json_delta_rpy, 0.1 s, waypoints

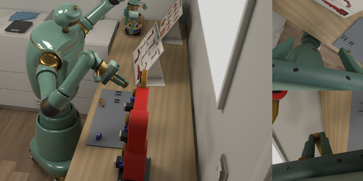R 553 -355 300, 82 9 -56, -55 -15 -82, 15. L 440 176 342, -14 -2 -99, 48 -88 -5, 110. Base. Camera 807 -1513 1128, -14 80 -59, 97 21 6

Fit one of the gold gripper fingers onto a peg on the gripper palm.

{"right": {"position": {"x": 14.3, "y": -21.4, "z": 30.4}, "rotation": {"roll": 11.1, "pitch": -5.9, "yaw": -6.6}, "grip": 0.00}, "left": {"position": {"x": 0.3, "y": 0.5, "z": -0.5}, "rotation": {"roll": -0.3, "pitch": -0.2, "yaw": -0.7}}}
